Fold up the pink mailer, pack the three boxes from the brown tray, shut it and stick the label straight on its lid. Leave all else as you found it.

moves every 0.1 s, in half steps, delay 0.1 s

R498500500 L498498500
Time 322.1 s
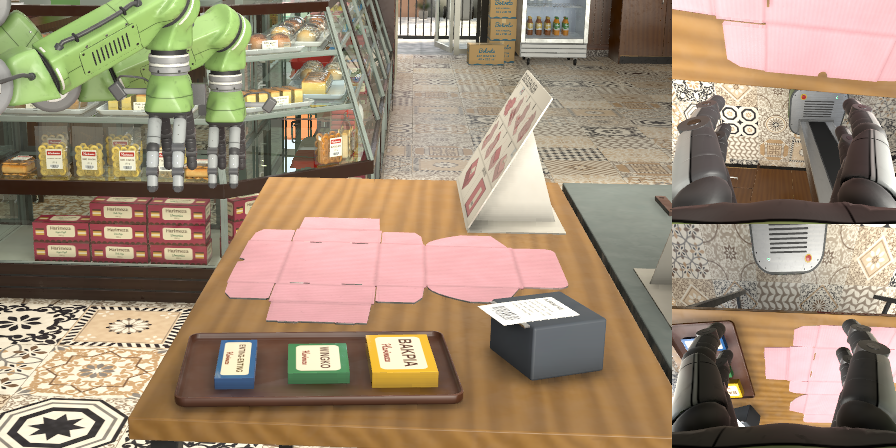C515 R438587647500600500501500600126t518426647i518574647m482574647r482426647e377548606 L452605725500600500498500400126t518574647i518426647m482426647r482574647e379561705

hold
Re500498500 Le504512501
hold
hold
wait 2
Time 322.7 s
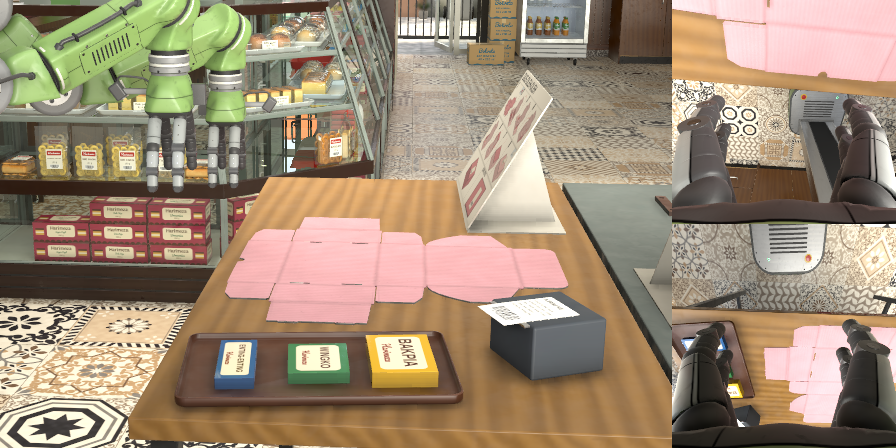C515 R438587647500600500501500600126t518426647i518574647m482574647r482426647e377548606 L452605725500600500498500400126t518574647i518426647m482426647r482574647e380563706

B500501500
B501507499
B502518497
B503530495
L500504510 B503541494
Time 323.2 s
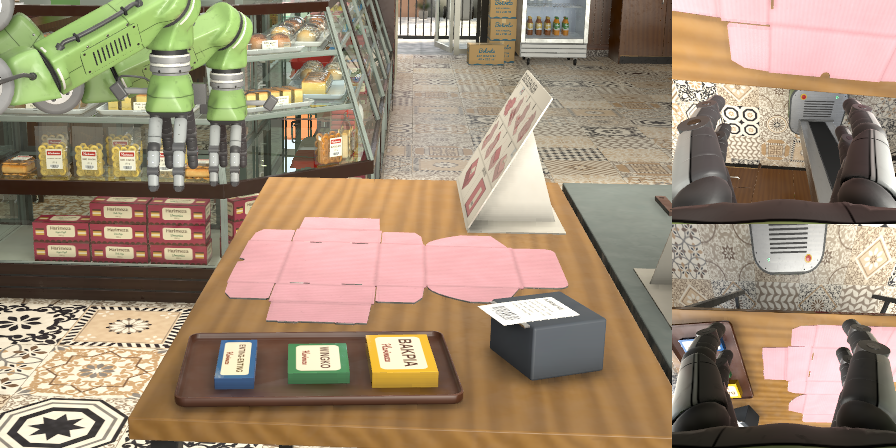C515 R439588651500600501502499600126t518426647i518574647m482574647r482426647e378548613 L453604729500600501497501400126t518574647i518426647m482426647r482574647e381563712

B504550493
B505555492
B505557492
B505556492
B505553492
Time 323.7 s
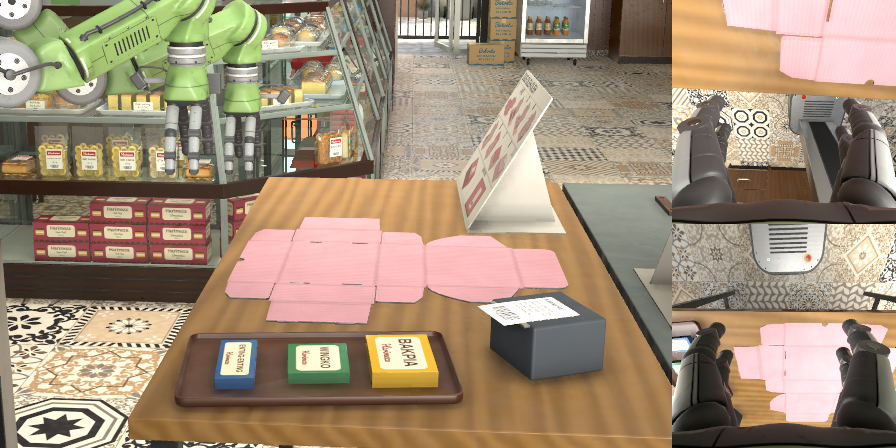C515 R442587680500600500505500600126t518426647i518574647m482574647r482426647e380548641 L458605757500600500495500400126t518574647i518426647m482426647r482574647e386563740

B505547492
B503539494
B502529496
R497498494 B501517498
hold
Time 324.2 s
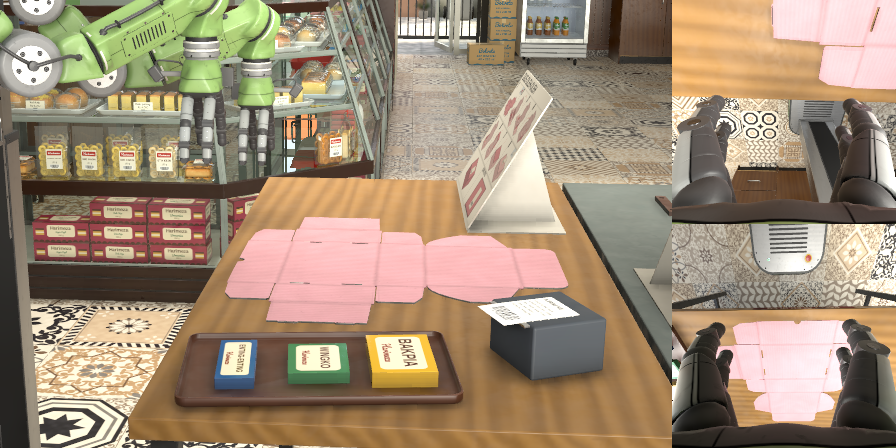C515 R445587697500600499507501600126t518426647i518574647m482574647r482426647e381548659 L462605775500600500493500400126t518574647i518426647m482426647r482574647e389562758

hold
hold
hold
hold
hold
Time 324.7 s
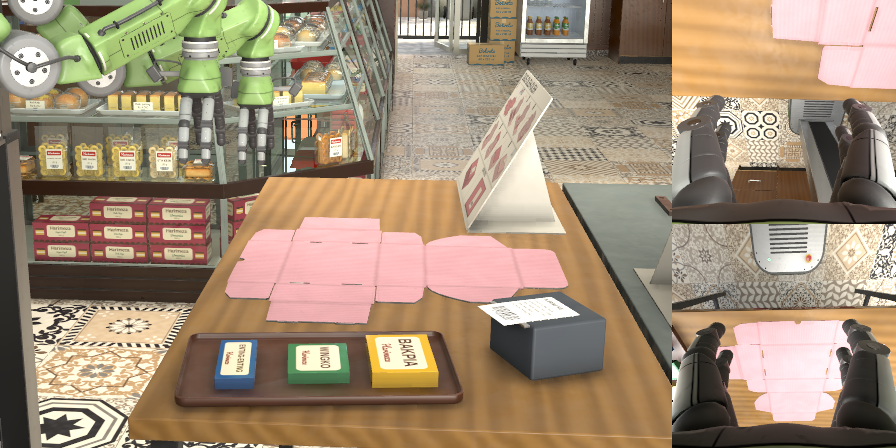C515 R444587695500600500507500600126t518426647i518574647m482574647r482426647e381548659 L462604773500600500493500400126t518574647i518426647m482426647r482574647e389563758

hold
hold
hold
hold
E495500
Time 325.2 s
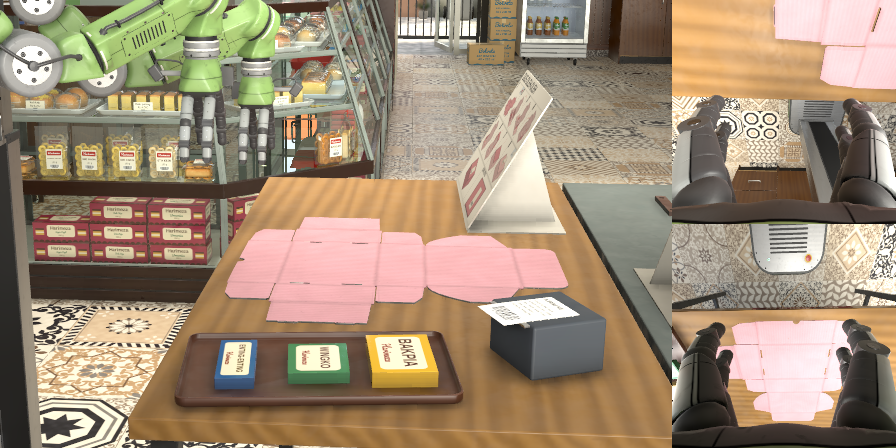C515 R444587696500600500507500600126t518426647i518574647m482574647r482426647e381548659 L462605774500600500493500400126t518574647i518426647m482426647r482574647e389563758

E479498
E459496
E451495
E463496
hold
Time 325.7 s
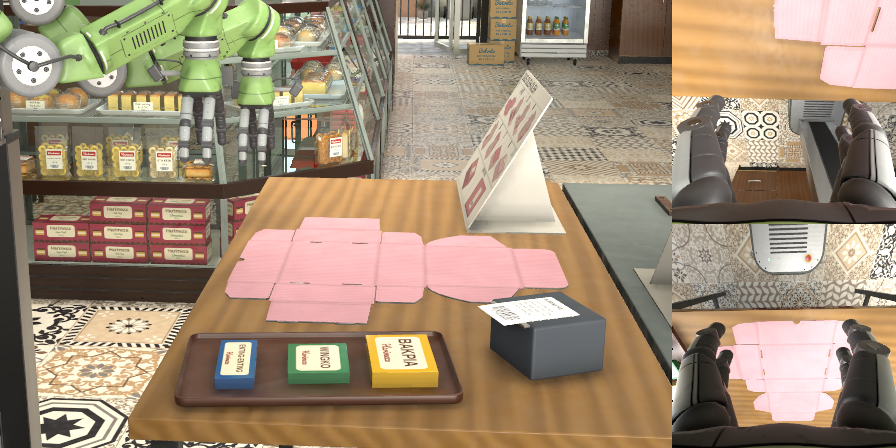C515 R444587696500600500507500600126t518426647i518574647m482574647r482426647e381548659 L462605774500600500493500400126t518574647i518426647m482426647r482574647e389563758

hold
hold
hold
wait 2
R521502486t500503500i500498500m500498500r500502500 L534506500t500497500i500503500m500503500r500497500
R544504475t500508500i500492500m500492500r500508500e529516516 L568512499t500492500i500509500m500509500r500491500e532500506
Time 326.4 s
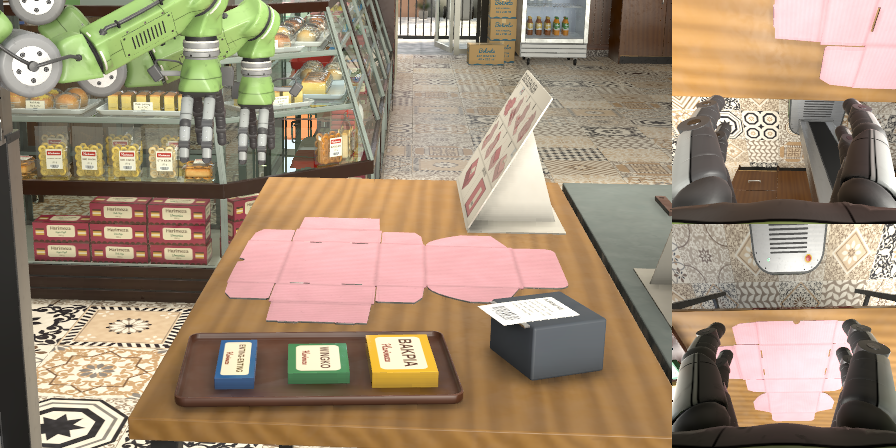C515 R445587696500600500507500600126t518426647i518574647m482574647r482426647e382548659 L463605774500600500493500400126t518574647i518426647m482426647r482574647e392563758

R556504470t500512500i500488500m500488500r500512500e537520517 L584514500t500488500i500512500m500512500r500488500
R558504470t500511500i500489500m500489500r500511500 L588516502t500489500i500511500m500511500r500489500
R556504470t500508500i500489500m500489500r500511500 L588512498500508500500t500492500i500511500m500511500r500489500
R554504468t500506500i500489500m500489500r500511500 L584508494500520498500t500494500i500511500m500511500r500489500
R552504468t500504500i500489500m500489500r500511500 L577502486500542498500t500495500i500511500m500511500r500489500
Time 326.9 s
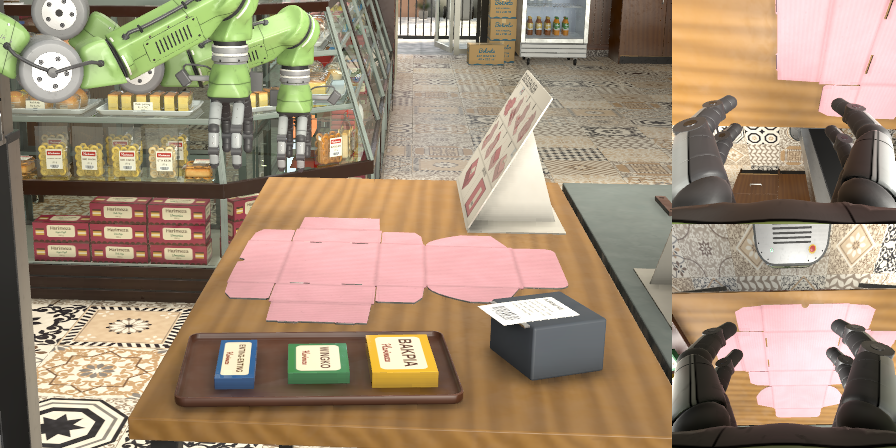C515 R460589688499600500507500600101t518441647i518558647m482558647r482442647e392550663 L485609773499600500489500401101t518559647i518442647m482442647r482558647e413561762

R552504468t500505500i500489500m500489500r500511500 L569496481500564498500t500495500i500511500m500511500r500489500
R552504468t500507500i500489500m500489500r500511500 L557492478500576496500t500493500i500511500m500511500r500489500
R554504468502500498500t500508500i500489500m500489500r500511500 L544490477500578496500t500492500i500511500m500511500r500489500
R554504468504500498500t500509500i500489500m500489500r500511500 L534488477500578498500t500491500i500512500m500512500r500488500
R552504470504500498500t500509500i500489500m500489500r500511500 L530486478500578500500t500491500i500511500m500511500r500489500
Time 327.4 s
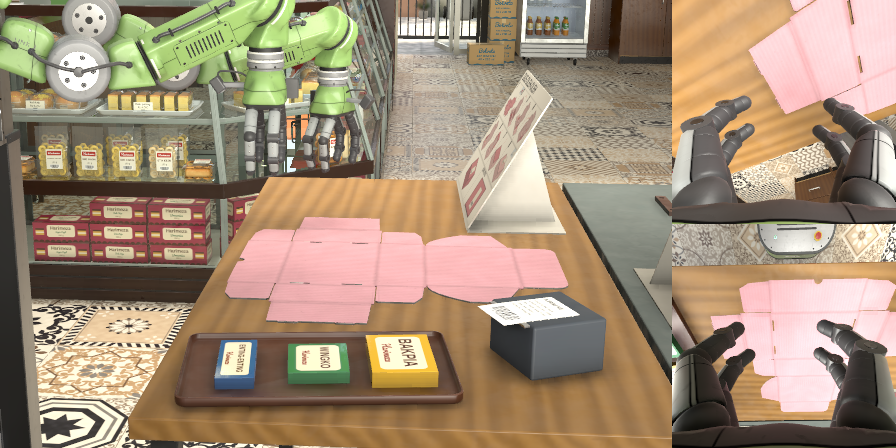C515 R474590680499600501507499600075t518451647i518542647m482542647r482458647e404550664 L501608768500600500434500425074t518549647i518459647m482459647r482541647e426559761

R552506468504500498500t500509500i500495500m500495500r500505500 L528484476500578498500t500491500i500505500m500505500r500495500
R552506468506500498500t500508500i500495500m500495500r500505500 L526486476498578498500t500492500i500504500m500504500r500496500
R552508468508502497500t500510500 L526486476498578496500t500490500
R552508468508502497500t500508499i500485497m500485497r500516497 L526486476498578494500t500492499i500516497m500516497r500484497
R554508468508500497500t500502500i500498500m500498500r500501500e545486487 L528488476496578494500t500498500i500502500m500502500r500498500
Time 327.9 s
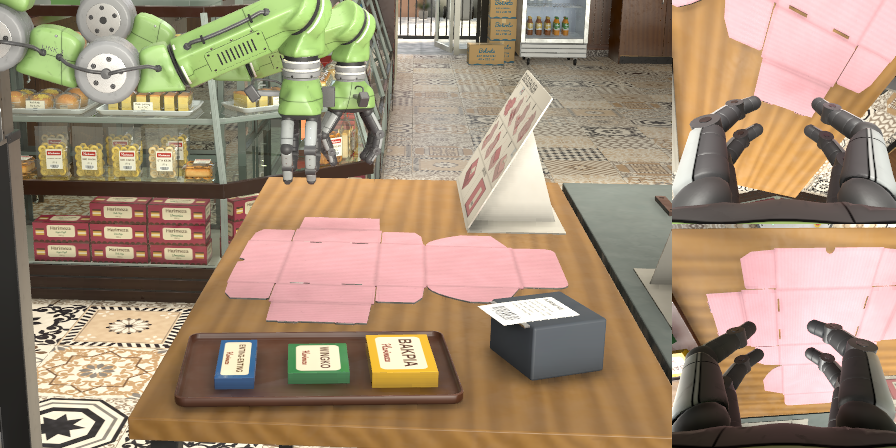C515 R489593672500600507508493599052t518465647i518533647m482533647r482467647e416551662 L509605762501600499401501487052t518535647i518467647m482467647r482533647e433558760

R552508468510500497500t500505499i500495499m500495499r500505499 L528488476494578494500t500495499i500505499m500505499r500495499
R552508470512500497500t500501500i500506501m500506501r500494501 L528490476493578492500t500499500i500494501m500494501r500506501
R552510470512500497500 L528490476491576491500
R552510468512500497500 L530490476489576489500
R552510468512500497500 L530490476487576489500
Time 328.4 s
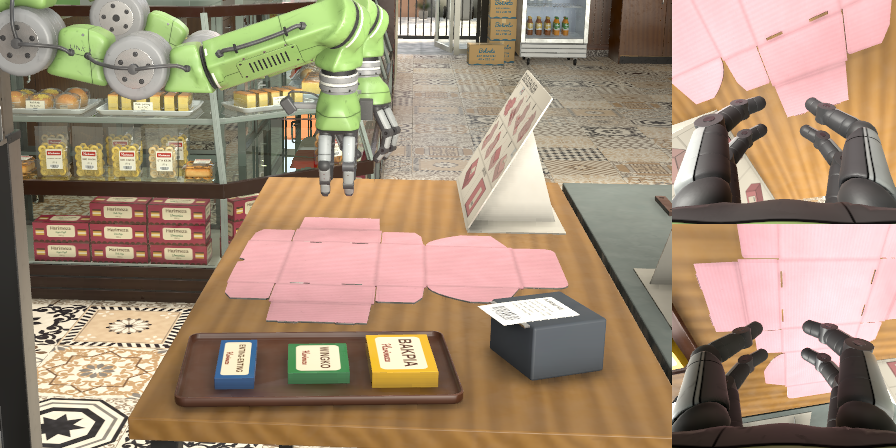C515 R504596664500599516507484598046t518469646i518531647m482531647r482470647e429548657 L518602755504599490417509555045t518531646i518470647m482470647r482530647e440556760

R552508468512500497500 L530492476487576489500
R552510468514502497500 L532492476485576487500i500499500m500499500r500501500
R552510468514502497500 L532492476483576487500
R550512470512500497500 L530496476483576487500
R540522477510500497500 L528508478485570489500
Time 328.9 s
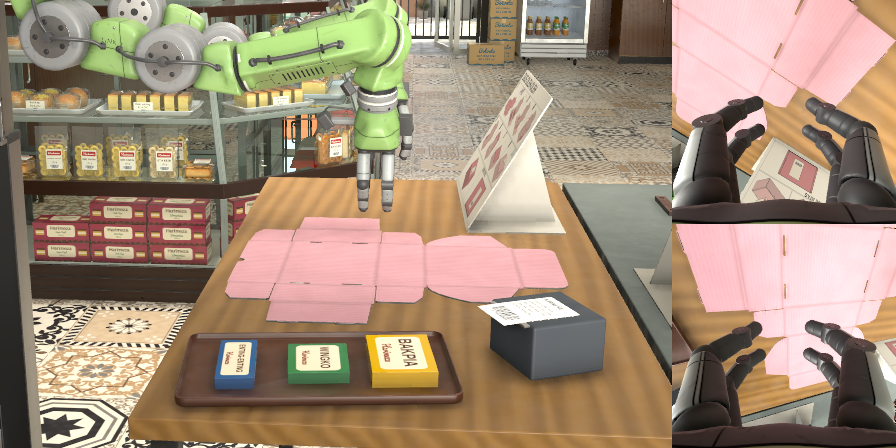C515 R518599656501596528508472596047t518469647i518532647m482532647r482469647e442543649 L527601748502597474473525593047t518531646i518469647m482469647r482531647e450551761

R527532482508500497500 L523520480489558491500
R511524491 L511516489493534492500
L502504496
hold
hold
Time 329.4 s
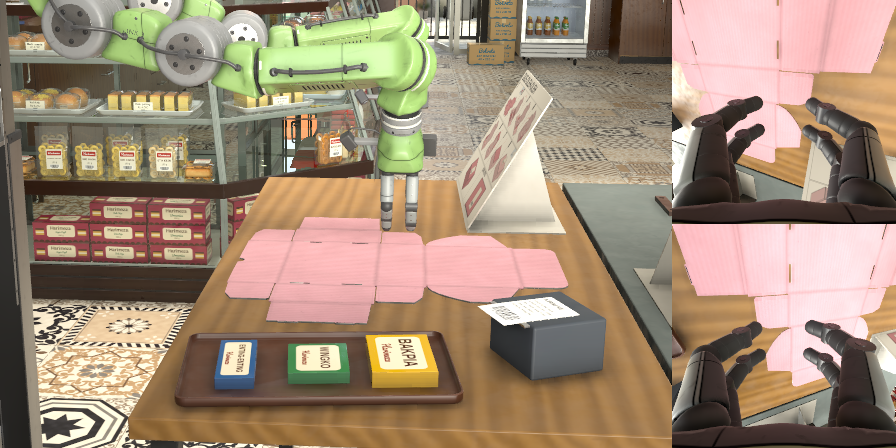C515 R524604653502595533507467594047t518469647i518532647m482532647r482469647e446541647 L531604745497595468507532594047t518531646i518468647m482468647r482532647e455548761

L496498500500500500500
hold
R500504500 L498504500
R498514500e504512500 L498512500e504512500
R496528500e504530500 L496526500e504528500
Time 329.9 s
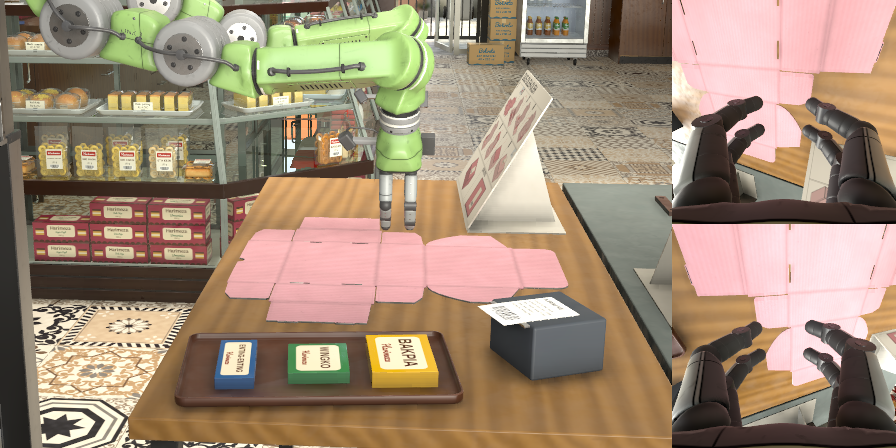C515 R524604653502595532507467594047t518469647i518532647m482532647r482469647e446542647 L531605745497595468507532594047t518531646i518468647m482468647r482532647e455548761

R496542500e504542500 L496540500e504538500
R498550500e504542500 L496550500e504540500
R498550500e504542500 L498550500e504540500
R498546500e504542500 L498546500e504542500
R498542500e504542500 L498542500e504542500
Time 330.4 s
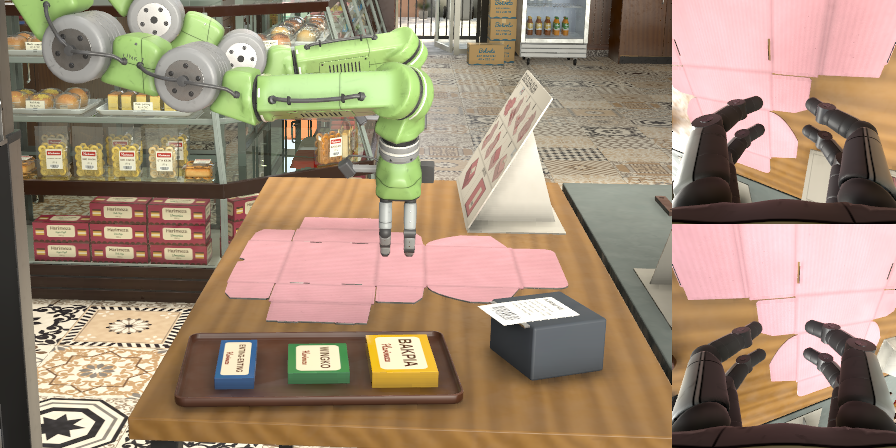C515 R524617653502595532507467594047t518469647i518532647m482532647r482469647e446554647 L531617745498595468507533594047t518531646i518468647m482468647r482532647e455560761

R496540500e502542500 L496542500e504542500
R496540500e502540500 L496542500e504540500
R496540500e504540500 L496540500e504540500
R496538500e504540500 L496536500e504538500
R498526500e504534500 L498526500e504536500
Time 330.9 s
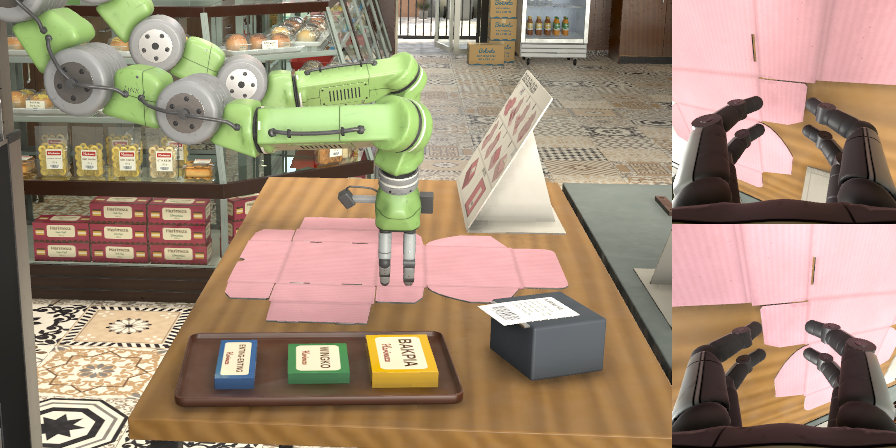C515 R524628653502595532507468594047t518469647i518532647m482532647r482469647e446566647 L531629745498595468507532594047t518531646i518468647m482468647r482532647e455572761

R498512500 L498512500
hold
hold
hold
hold
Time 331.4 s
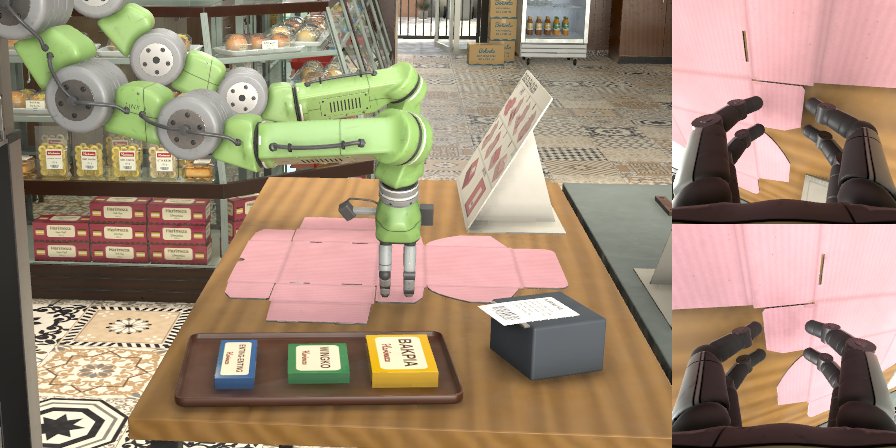C515 R524631653502595532507468594047t518469647i518532647m482532647r482469647e446569647 L531631745498595468507532594047t518531646i518468647m482468647r482532647e455575761

hold
R498502500 L498502500
R496508500 L496506500
R496510500500502500500 L496510500
R496510500 L496510500
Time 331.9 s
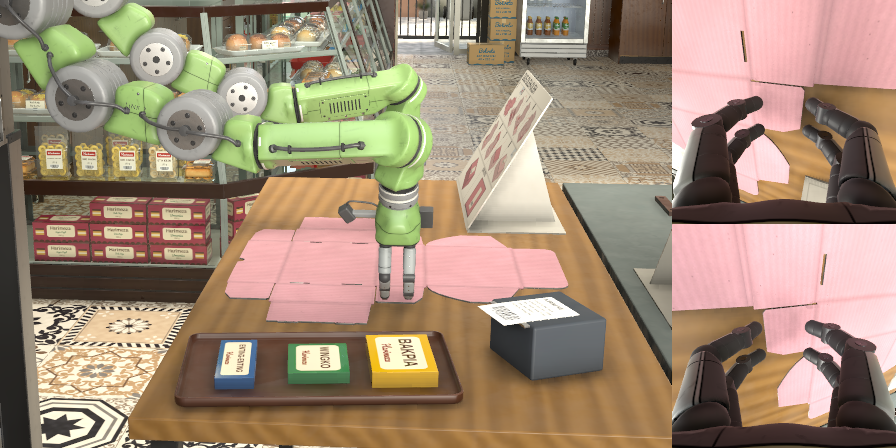C515 R524633653502595532508467594047t518469647i518532647m482532647r482469647e446569647 L531633745497595468507532594047t518531646i518468647m482468647r482532647e455575761

R498510500 L496510498
R498510500 L496510498
R496510500 L496510500
R496510500 L498510500
R498496500 L498498500
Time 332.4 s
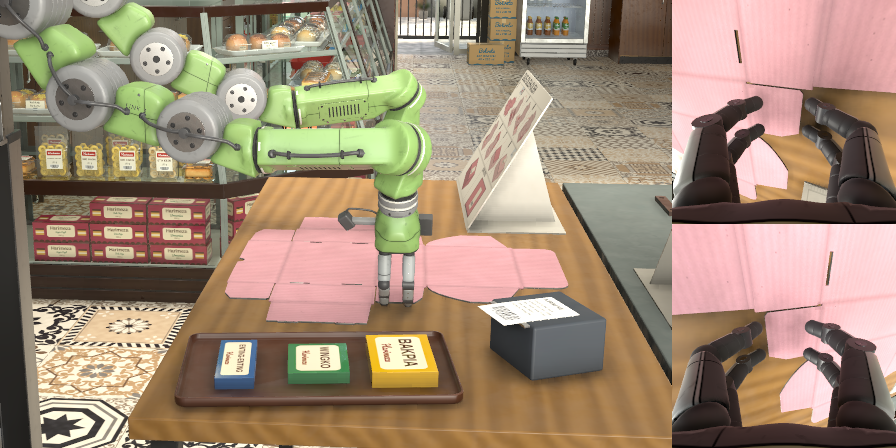C515 R524635653503595532508468594046t518469646i518532647m482532647r482469647e446570647 L531635745498595468508532594045t519530646i518468647m482468647r482530646e455575761

Rr500499500 Lt500503501
Lt500502501
R496500500 Lt500501500
hold
hold
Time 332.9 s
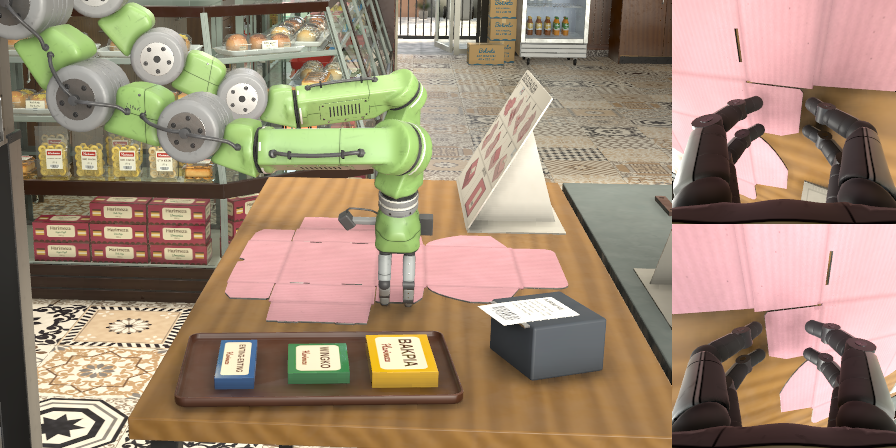C515 R524635653502595532508468594047t518469646i518532647m482532647r482468647e446570647 L531634745498595468507532594047t518531646i518468647m482468647r482531647e455575761

R497498516502500498500 L493502484496500500500
R498500528504500498500 L492504473
R498502524 L492504476496500500500t500501501
R497502512
R496498506r500504500 L495500492t500499500i500501500m500501500r500498500
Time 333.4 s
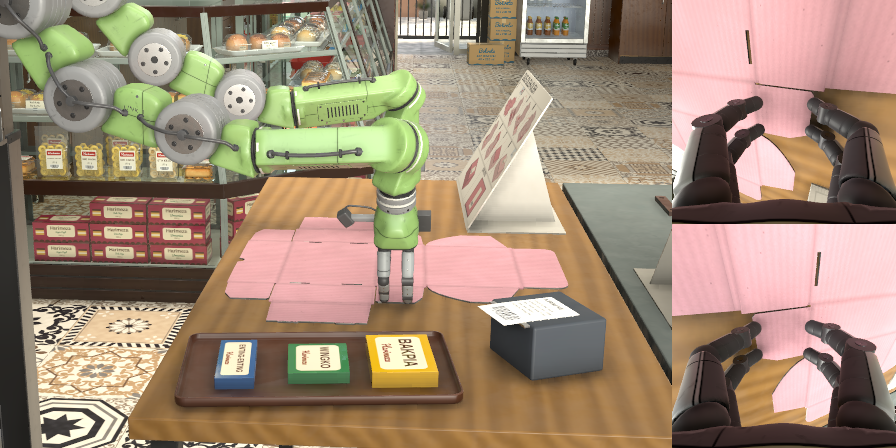C515 R524634656504594533508467594049t518467647i518532647m482532647r482464647e445571649 L531634742498594466507534594049t518534647i518468647m482468647r482536647e455576760

R496492506i500498500m500498500r500503500 L495494492t500494499i500507499m500508499r500491499
R498486504t500506499i500492499m500492499r500509499 L495488492t500490498i500514497m500514497r500485497
R498478504t500510498i500487497m500487497r500515497 L496480494t500488497i500516496m500515496r500482496
R497474508500498500500t500514497i500484496m500484496r500520496 L495474492500500500500t500492498i500508498m500507498r500486497
R495474512498498502500t500509498i500495498m500495498r500513497 L495472488502500500500t500497499i500498501m500498501r500492499
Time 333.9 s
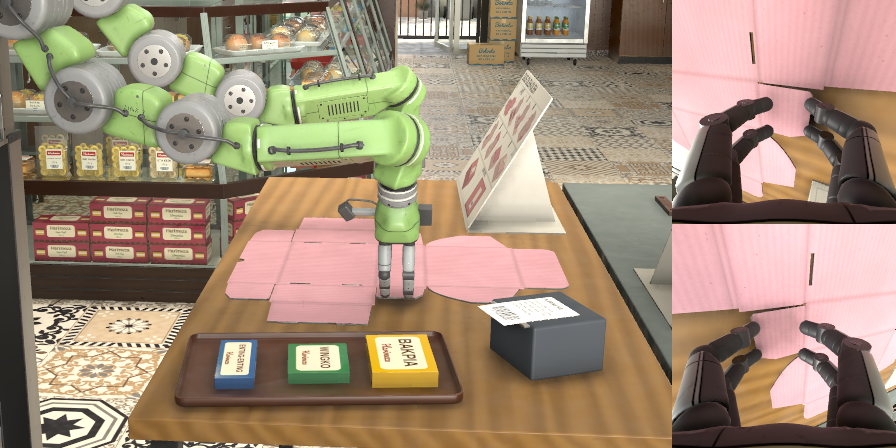C515 R524630656503595532507467594036t518468646i518520644m482520644r482465647e445570649 L530631742498594467507533594030t518529646i518483643m482482643r482532646e454575760

R497474516498500502500t500505499i500502501m500502501r500509499 L497474484502502500500t500499500i500493502m500493502r500495500
R497476520498500500500i500506502m500506502r500506499 L497474482502502500500t500500501i500492502m500492502r500497500
R498476522498500500500t500501500i500506502m500506502r500504500 L497474480504500500500t500500501i500494501m500494501r500497500
R498476524496500500500t500501500i500505501m500505501r500502500 L496474476504500500500i500495501m500495501r500497500
R498476528496498502500t500499500i500505501m500505501r500501500 L496474472504502500500t500500499i500496501r500497500
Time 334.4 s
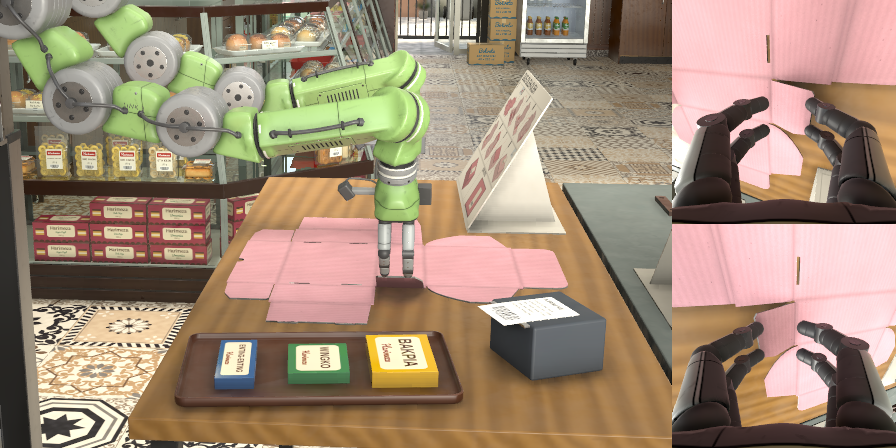C515 R524624660503596528508472596038t518470646i518524646m482524646r482467646e445568652 L530624738498596472507528596042t518532647i518474646m482474646r482535647e454574757

R498480524496498502500 L496478476504502500500m500497500r500497499
R495492490i500503500m500503500r500502500 L499492510502500500500t500499499i500498500m500498500
R495512454500500500500i500502500m500502500r500502500 L501510546i500496501m500496501r500495500
R494542444t500499500i500505500m500505500r500502500 L502540554i500497500
R495564460 L501562540
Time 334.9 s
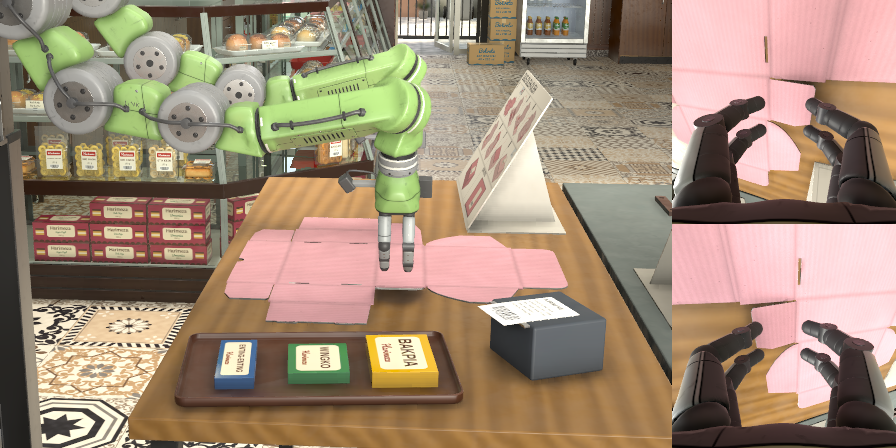C515 R524625655502596526508474596044t518469646i518529646m482529646r482467646e446568650 L531625743498596473507527596046t518531646i518469647m482469647r482532646e455573759

R495560490 L497560510t500501501i500499500m500499500
R499536516 L497536484
R501504538 L495504462
R499476548 L492476450
R500458552 L492458448
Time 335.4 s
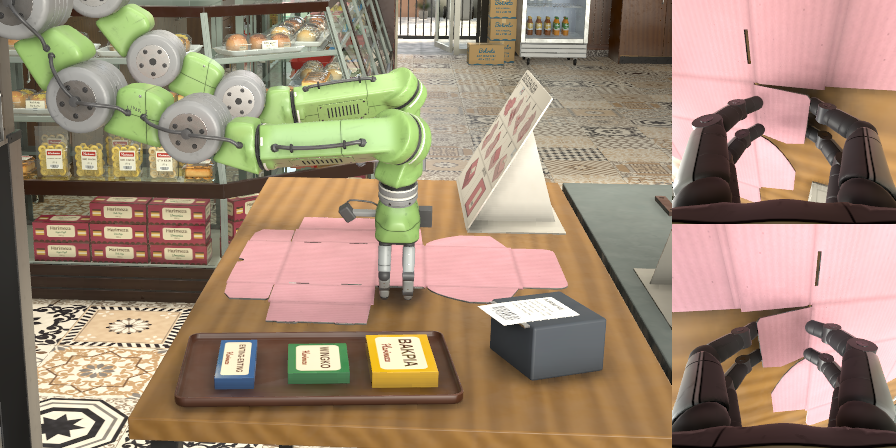C515 R524632659502597526508474596048t518468646i518532646m482532646r482468646e446570652 L530632738498596474508526596048t518533647i518469647m482468647r482531647e454576757

R500454550 L492454450
R502468554t500501500 L492466446t500498500
R502486560t500502501 L494486438
R503506564 L493508436
R503522564 L494522438t500498499
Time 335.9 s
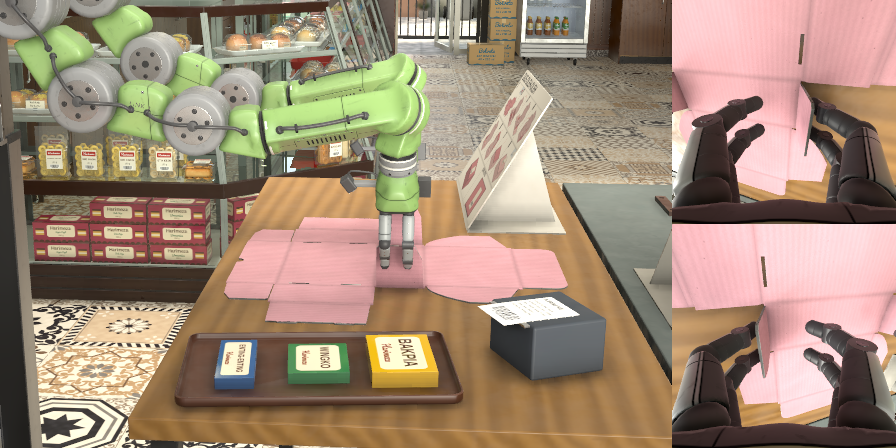C515 R525626674502597526508474596048t518468647i518532646m482532646r482467647e446569659 L529626723498596474508526596048t518532647i518468647m482468647r482532647e454574750

R502534558 L492534444
R501540548 L493538452
R500528528 L494528470
R499508510 Lt500501501
Lr500499500
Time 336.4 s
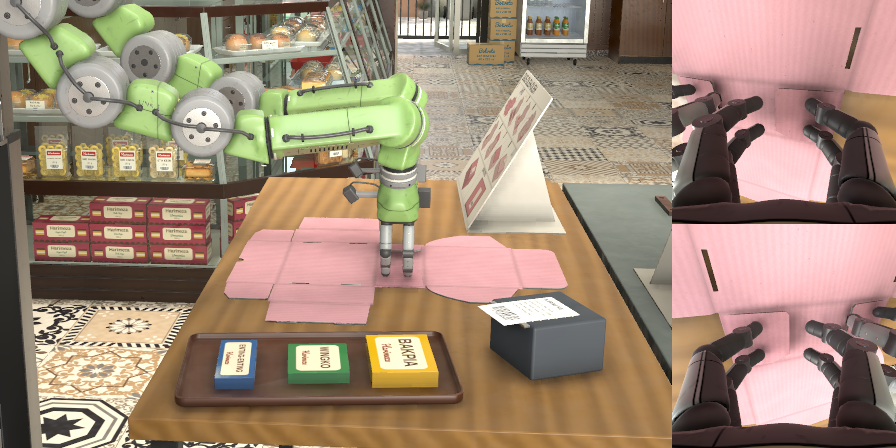C515 R526633684502597526508474596047t518469647i518532646m482532646r482468646e447571663 L528633714498597474507526596046t518531646i518468647m482468647r482532647e453575745

Rt500499499
Lt500501500
hold
Lr500498500
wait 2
R496498498
hold
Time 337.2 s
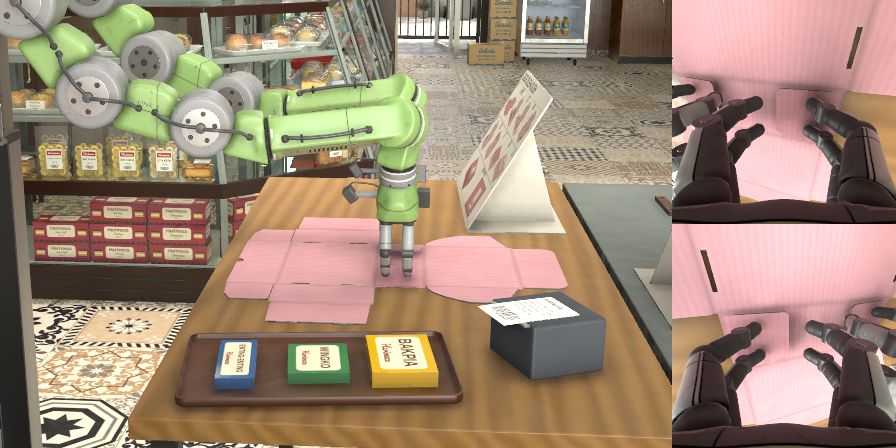C515 R526633684502597526507474596048t518468646i518532646m482532646r482469646e447571663 L528633714498597474508526596047t518531647i518468647m482468647r482532646e453575745

hold
Rr500499501 Lt500501500
hold
R497480488 L497484512
R496448468 L498450532r500498500
R482434451 L490432553
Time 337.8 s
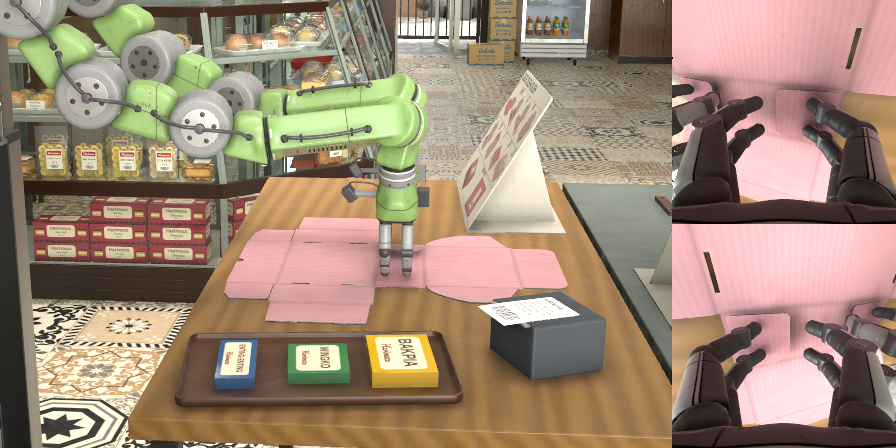C515 R526630682502597526508474596048t518468646i518532646m482532646r482468647e446570662 L528631715498596474508526596048t518532647i518468647m482468647r482531646e453574747

R458446441e470496474 L471444568r500501500e484516531
R430468451r500500499 L440468560
R406488479 L410486537
R391500496 L393500524
R389504490500500506500 L392504530500500506500
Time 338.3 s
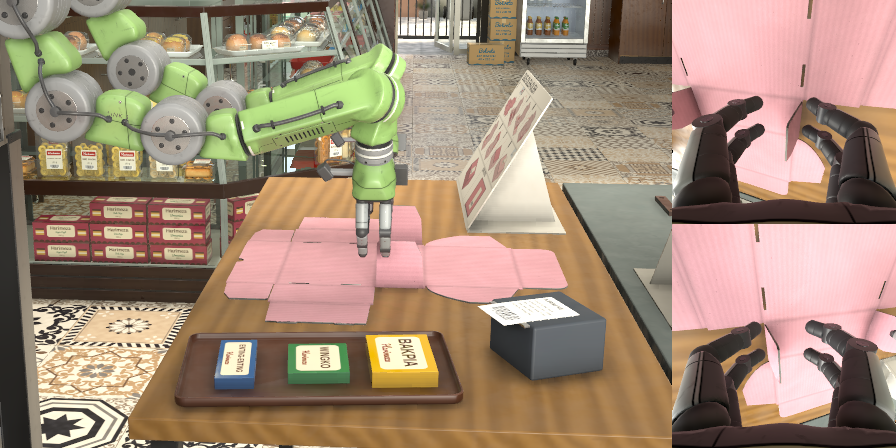C515 R510621672503596526508474596048t518468646i518532646m482532646r482468646e429577658 L515621728499596473508527596048t518532647i518468647m482468647r482531646e439584753

R394508478501500510500 L399506541501500510500
R397510465501498512500 L405508551501502512500
R399512459499498512500 L408510559501502512500
R401510455499500514500 L408510561503500512500
R401518457505500512500 L408516559499500512500
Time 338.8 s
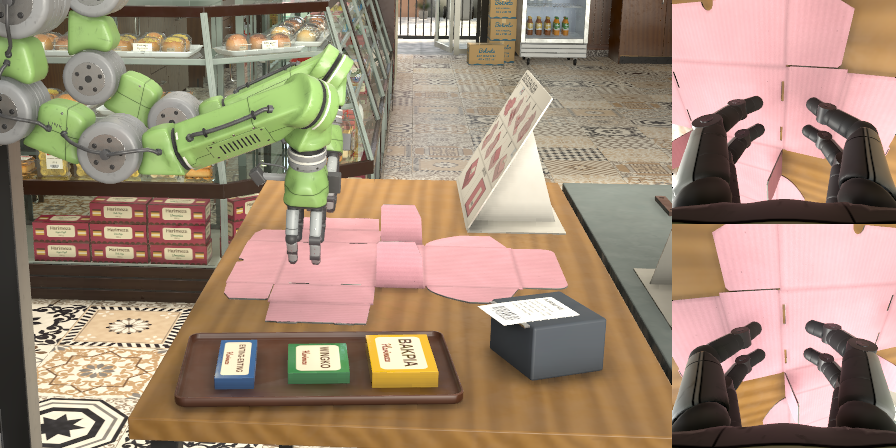C515 R483623664496596526509474596048t518468646i518532646m482532646r482468646e408580656 L489623740492596474506527596048t518532647i518468647m482468647r482531646e418586758

R407534461513500509500 L414530554489500511500
R428536473513500507500 L435534539487500509500
R465520488506500504500 L467520518
hold
hold
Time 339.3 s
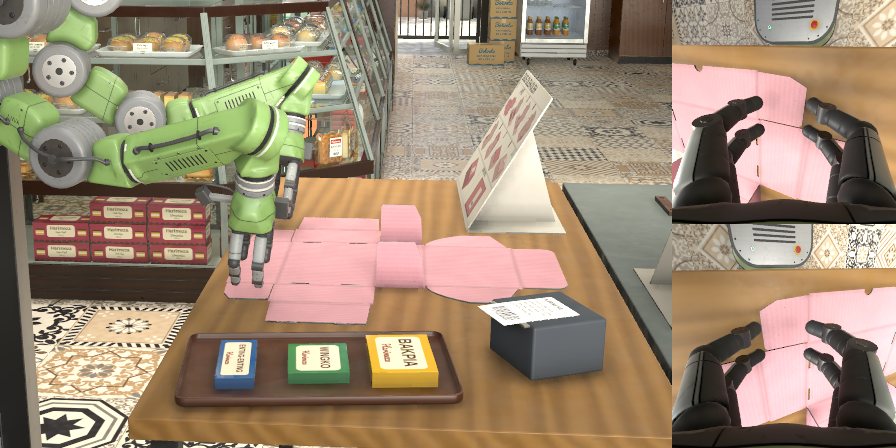C515 R466628657492594534511467594048t518468646i518532646m482532646r482468646e398582656 L473629749486594468504533594048t518532647i518468647m482468647r482531646e407586760

hold
hold
hold
R494498500 L494496502
hold
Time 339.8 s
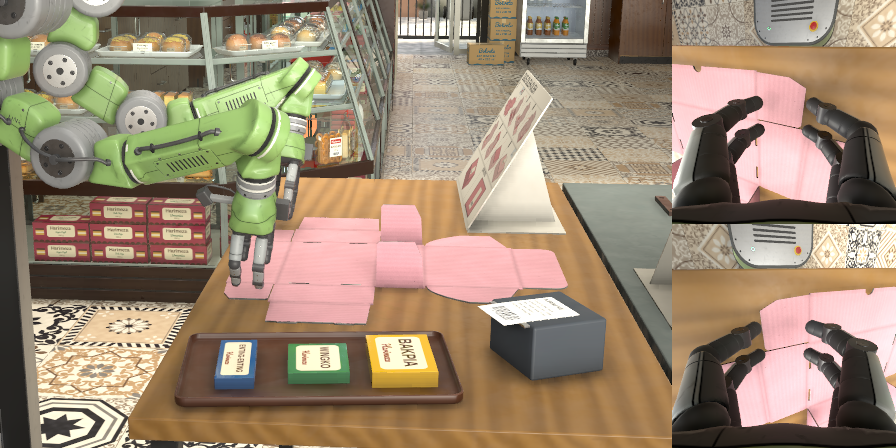C515 R466629657491594533511468594048t518468646i518532646m482532646r482468646e398582656 L473629749486594468504533594048t518532647i518468647m482468647r482531646e407586760

hold
hold
R498514498 L498514498
R496526496 L496526496e494512498
R496528498 L496528498e494506498
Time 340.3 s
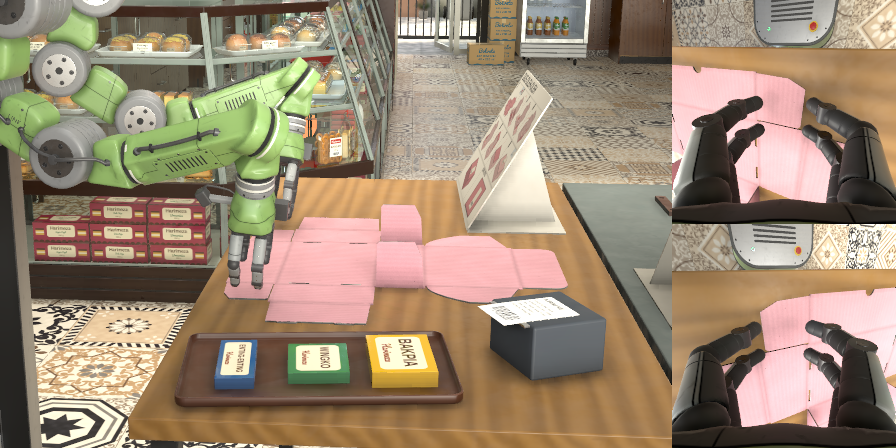C515 R466631657491594533511468594048t518468646i518532646m482532646r482468646e397583656 L473631749486594468504533594048t518532647i518468647m482468647r482531646e406587760

R498520502 L496520496
R499512514502500500500 L497510484498500500500
R500502526504500500500 L496502474496498500500e496496496
R500500522 L496502478e496494496
R499500512 L497502488498500500500e496496498
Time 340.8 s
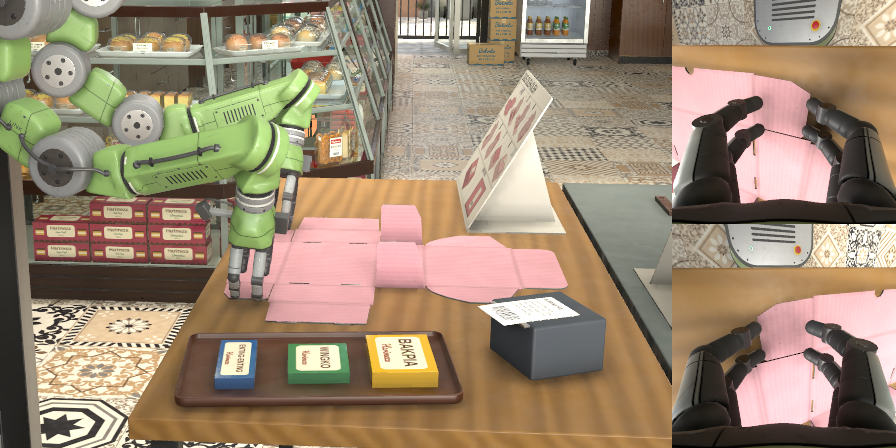C515 R466634660492594534511467594048t518468646i518532646m482532646r482465646e397585656 L472634746486593467503534594048t518532647i518468647m482468647r482534646e405587759

R498498506502500500500r500505501e500504500 L498500494e498492500
R498492504r500507501 L498494496r500495501
R498486504r500508500 L498486496r500494501
R498480504r500510499 L498480496r500492500
R496476504500500500500r500511499 L496476496500500500500
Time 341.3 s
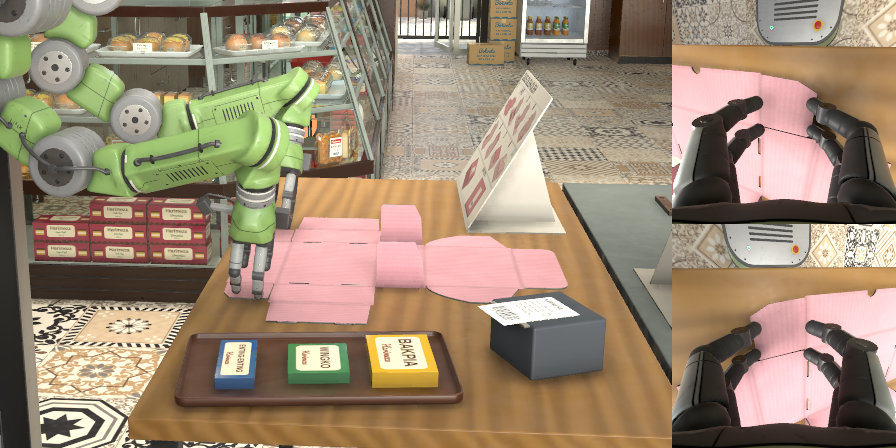C515 R466632661492593535512466593048t518468646i518532646m482532646r482463648e397584656 L472632745486593467503534594048t518532647i518468647m482468647r482538648e405584759

R496474506r500512499 L496474494r500489499
R499472508498498500500r500512498 L497472490502502500500r500488498
R499472512r500512498 L497472488502502500500r500487498
R499472516498498500500r500512498 L497472484502502500500r500486497
R499474520498500500500r500512498 L497474480502500500500r500486497
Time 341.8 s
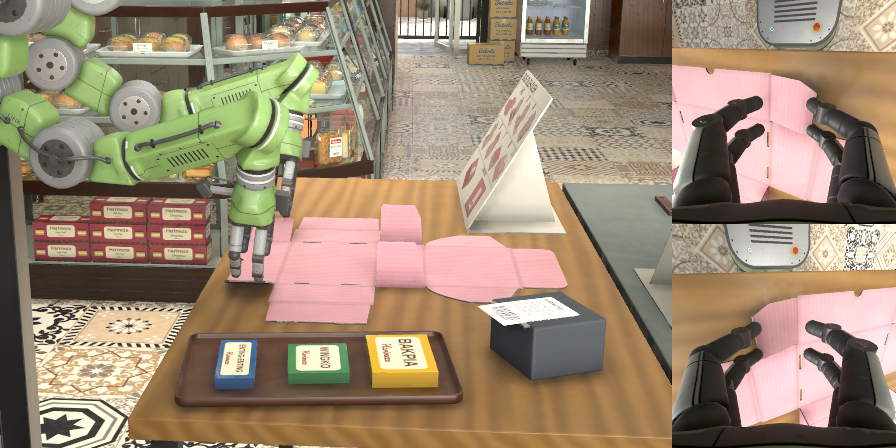C515 R466625662492594533511468594048t518468646i518532646m482532646r482465647e397581657 L472625744486594469504531595048t518532647i518468647m482468647r482536647e405580759

R500474526498500500500r500513497 L496474474502500500500r500486497
R498478524498498502500 L496480476502502500500r500486498
R495494490r500513498 L499494510
R495514454 L501514546r500488498
R496542444r500501500 L504542554r500497500e503508510
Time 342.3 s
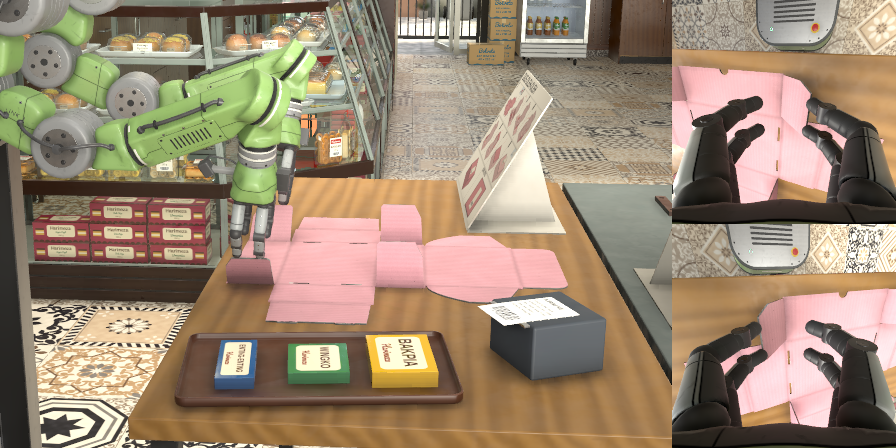C515 R466621663491595530511471595048t518468646i518532646m482532646r482476645e398578657 L472621743486595472504529596048t518532647i518468647m482468647r482525645e405577759

R495564460r500493501e502516494 L501564538r500507501e498518506
R495560490r500491502e496504498 L497560510r500509502e496524502
R499536518 L497536484r500508501
R501504538r500496501 L495504462
R502478550 L494478450
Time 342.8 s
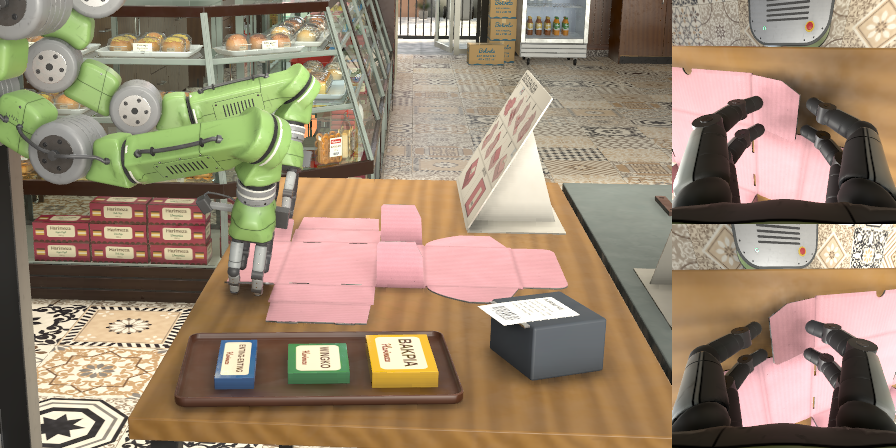C515 R466633659490595531511471595048t518468646i518532646m482532646r482470647e397581657 L472633747486595471504529595048t518532647i518468647m482468647r482530646e404581759

R502460550 L494460450t500499500
R501454548t500501501 L493456452
R502468554 L492468446
R502486562 L494486440
R503508564t500502500 L493506436t500498500
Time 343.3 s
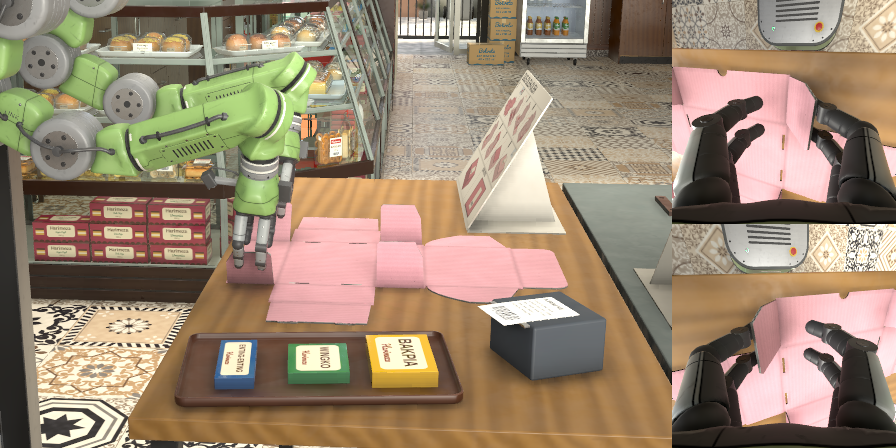C515 R466625673491595530511471595049t518467647i518532646m482532646r482468647e397580659 L471625733486595472504529596048t518533647i518468647m482468647r482532646e404577757

R504522562 L494522438
R504536556t500502500 L496536444
R503540548t500501500 L497540452
R500526528t500500499 L496528470r500499501
R499510510 Lt500501500r500498501
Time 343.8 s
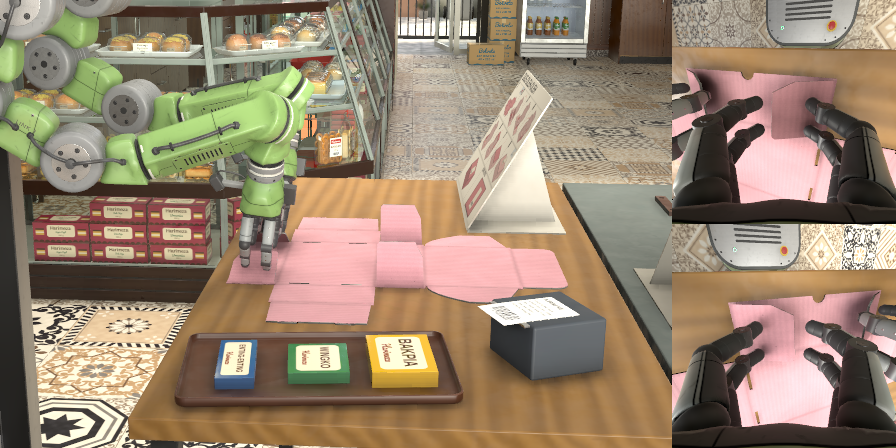C515 R468632688490595530511471595047t518469647i518532646m482532646r482467647e398586661 L470632718486595472504529596047t518531647i518468647m482468647r482533646e405581754

Rt500499500 Lr500498501
hold
R498500500 Lr500498500
Rr500502500
R498494496 L498496504
R496466478 L499466520
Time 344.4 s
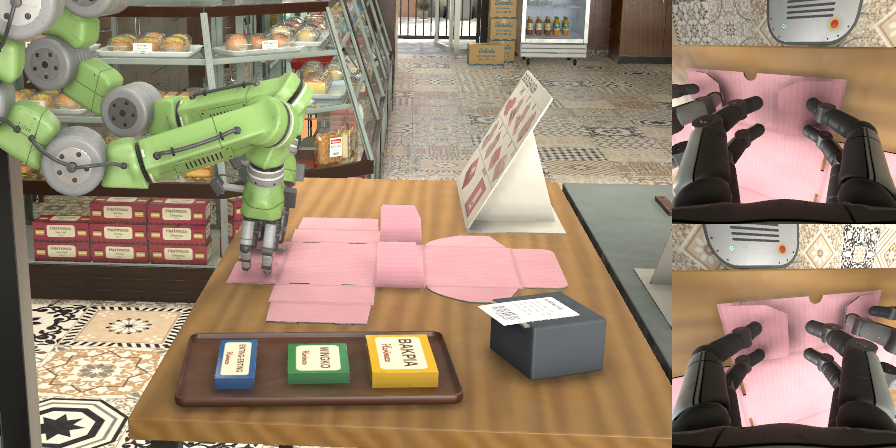C515 R468632688491595530511471595048t518468647i518532646m482532646r482468647e398586661 L470632718486595472504529596047t518532647i518468647m482468647r482532647e404581754

R499438458 L505438542r500499500
R514440439500500496500 L522440559500500496500e517482507
R535460431499500492500r500499500 L544460561499500492500r500501500
R567484449499500488500 L575484541499500488500
R588500464497500484500 L592502521499500486500
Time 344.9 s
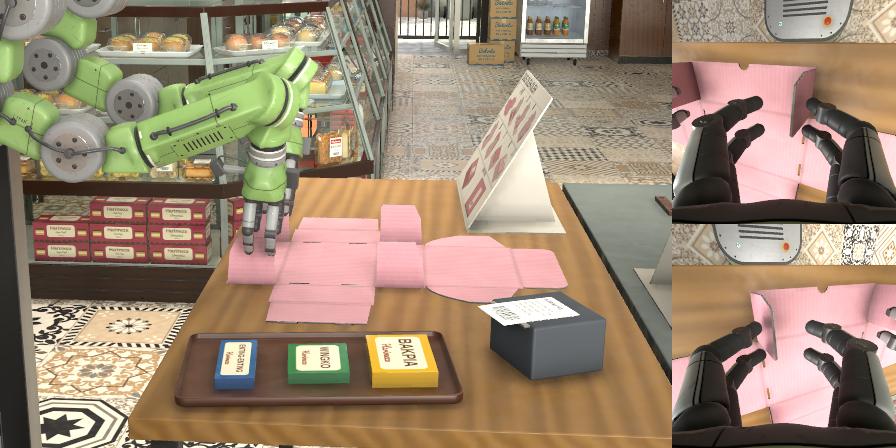C515 R473621675495595531510470595048t518468647i518532646m482532646r482469647e404580659 L477621730490595471505530595048t518532647i518468647m482468647r482531647e411578756

R576508448499500486500 L585510538497500486500
R552508420501500490500 L565508570
R529504402504500494500 L543504591498500494500
R517502397 L531504600496500496500
R513504395502500498500 L529506602
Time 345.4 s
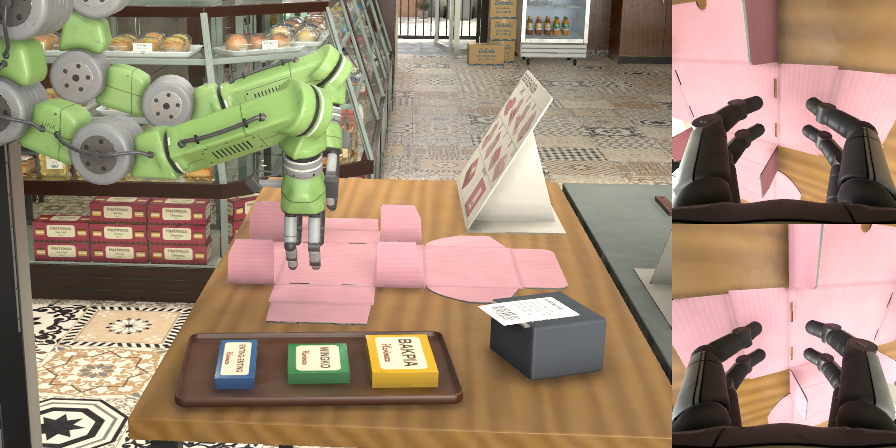C515 R489623656502595532507468594048t518468647i518532646m482532646r482469647e414579652 L496623746497595468508532594048t518532647i518468647m482468647r482531647e423578761

R514510395502500500500e531480456 L531508602498498500500
R513524399502502500500e529484456 L527524598498498500500
R506536413 L520538587
R500526448500500498500 L508528552
R497508480 L501506518
